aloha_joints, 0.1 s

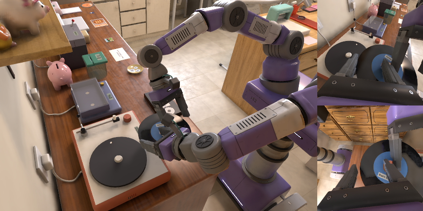R joints 0 56 -6 55 20 81 67, 567 -93 175, -18 57 -80, 96 28 -1, 73. L joints -9 67 -8 52 52 54 80, 668 -64 171, 23 -80 -55, -96 -27 -1, 66. Torso joints 212. Camera 859 302 706, -35 -63 -69, -89 46 3
[-0.152, 1.172, -0.137, 0.900, 0.914, 0.935, 1.390, 0.71, -0.003, 0.979, -0.098, 0.967, 0.343, 1.414, 1.176, 0.78, 0.212]

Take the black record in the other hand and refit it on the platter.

[-0.152, 1.172, -0.137, 0.899, 0.914, 0.935, 1.391, 0.68, 0.000, 0.969, -0.100, 0.918, 0.340, 1.470, 1.190, 0.78, 0.212]
